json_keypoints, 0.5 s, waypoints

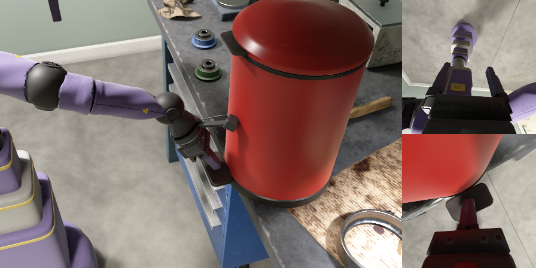R 535 -375 59, 51 -20 -84, -37 -93 -1, 0. L 272 -53 299, 0 0 -100, 0 -100 0, 68. Camera 292 -980 773, 24 68 -69, 95 -31 2
{"right": {"points": [473.8, -351.0, 159.6, 539.0, -365.4, 59.3, 531.7, -384.0, 59.2]}, "left": {"points": [271.6, -53.0, 419.2, 271.5, -96.8, 299.1, 271.5, -8.8, 299.3]}}

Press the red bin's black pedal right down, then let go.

{"right": {"points": [473.7, -350.7, 141.8, 537.4, -364.3, 40.6, 530.2, -383.1, 40.5]}, "left": {"points": [272.7, -53.2, 418.3, 272.5, -97.0, 298.2, 272.5, -9.0, 298.4]}}
